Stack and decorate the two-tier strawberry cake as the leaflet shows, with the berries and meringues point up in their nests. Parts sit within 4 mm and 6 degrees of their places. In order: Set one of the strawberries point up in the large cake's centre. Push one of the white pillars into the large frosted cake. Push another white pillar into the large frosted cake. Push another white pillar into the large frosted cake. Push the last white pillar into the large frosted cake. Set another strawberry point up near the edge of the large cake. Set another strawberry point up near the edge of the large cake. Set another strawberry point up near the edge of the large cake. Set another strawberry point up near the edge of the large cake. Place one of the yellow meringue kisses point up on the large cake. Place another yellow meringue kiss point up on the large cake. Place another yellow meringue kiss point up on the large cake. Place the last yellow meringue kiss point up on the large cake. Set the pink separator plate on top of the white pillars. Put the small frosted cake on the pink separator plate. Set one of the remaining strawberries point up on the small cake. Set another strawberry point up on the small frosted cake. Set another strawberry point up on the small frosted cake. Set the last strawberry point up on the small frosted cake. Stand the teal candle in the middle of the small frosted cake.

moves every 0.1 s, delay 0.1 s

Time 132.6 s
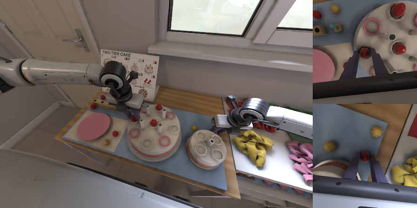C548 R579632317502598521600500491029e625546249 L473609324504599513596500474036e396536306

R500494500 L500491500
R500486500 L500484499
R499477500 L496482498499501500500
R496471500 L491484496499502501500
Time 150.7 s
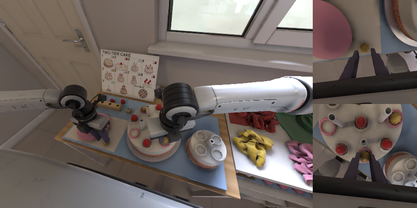C548 R509606296497599514597500526028e586534284 L437624302498600492597500474035e371540277

R501505499 L500513501500501500500
R502510499 L500524501
R501510500 L500521500
R500507500 L500512500
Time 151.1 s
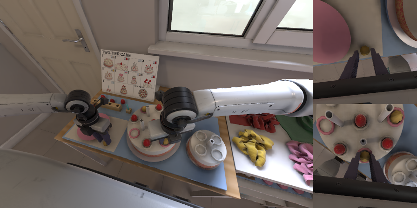C548 R510609295497599514597500526028e586535283 L437632303498600492596500473035e373541279

L500505499500500500500
hold
L500500500
R500500500500500500510 L500500500500500500490
R500500500500500500508
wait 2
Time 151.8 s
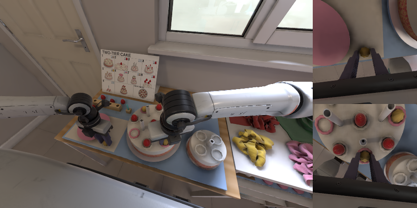C548 R509610295497599514597500526028e586536284 L437633302498600492596500473035e373542279

hold
hold
R500496500 L500497500
R500489500 L500491500500500500496
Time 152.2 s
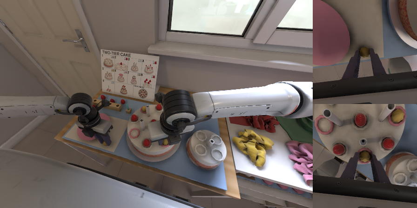C548 R509609295497599514597500526036e586536284 L437632302498600492596500473028e373542279

R504484500 L502482500
R510484500 L504475500
R521485499500502500500 L510468501500501500500
R534485499500503500500 L519463501499503501500
